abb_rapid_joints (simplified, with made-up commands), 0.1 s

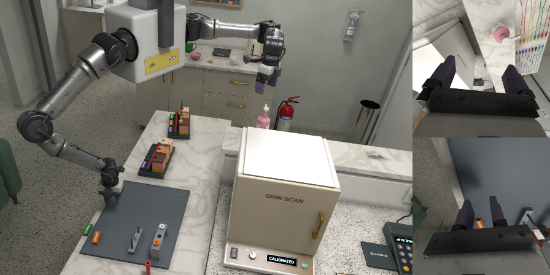R joints -10 62 -61 107 21 -48 115, 135 -362 88, 0 0 -100, 81 58 0, 34. L joints 87 47 -81 112 91 -97 65, 485 209 560, 0 0 -100, 0 100 0, 94. Torso joints 663. Base. Camera 1034 -961 1134, -48 68 -56, 78 62 7
T_ROB_R: MoveAbsJ [-10.3,61.8,-60.6,106.9,21.5,-47.7,115.5], v10, fine, tool0;
T_ROB_R: g_MoveTo 33.8;
T_ROB_L: MoveAbsJ [87.2,47.1,-81.1,111.7,90.7,-97.0,64.6], v10, fine, tool0;
T_ROB_L: g_MoveTo 94.0;
Set_torso [663.4];
Set_base [0.0,0.0,0.0];

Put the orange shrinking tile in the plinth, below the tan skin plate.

T_ROB_R: MoveAbsJ [-7.6,65.6,-60.8,102.3,29.3,-41.7,108.2], v400, fine, tool0;
T_ROB_L: MoveAbsJ [87.2,47.0,-81.1,111.7,90.8,-97.1,64.6], v10, fine, tool0;
Set_base [0.0,0.1,0.0];
